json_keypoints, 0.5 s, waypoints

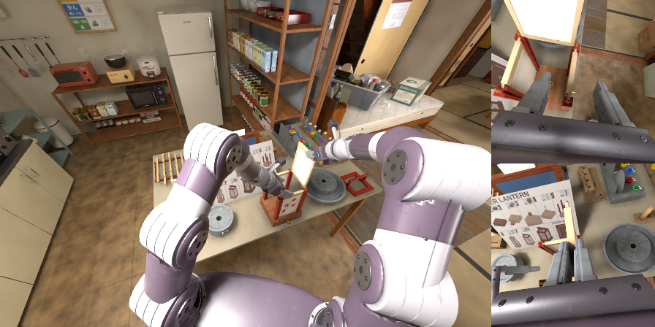R 596 -149 1184, 60 36 -71, 52 -86 0, 11. L 500 -68 1064, 37 -61 -70, -86 -52 0, 65. Base. Camera 23 14 1668, 69 13 -71, 18 -98 0
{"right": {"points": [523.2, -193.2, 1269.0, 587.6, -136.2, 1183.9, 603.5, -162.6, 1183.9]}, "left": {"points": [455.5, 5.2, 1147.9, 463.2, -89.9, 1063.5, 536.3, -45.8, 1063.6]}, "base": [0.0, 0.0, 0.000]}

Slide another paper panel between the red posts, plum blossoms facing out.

{"right": {"points": [522.3, -193.1, 1260.3, 589.4, -140.7, 1175.1, 599.9, -158.0, 1175.1]}, "left": {"points": [455.5, 5.1, 1147.9, 463.2, -90.0, 1063.5, 536.3, -45.9, 1063.6]}, "base": [0.0, -0.1, 0.000]}
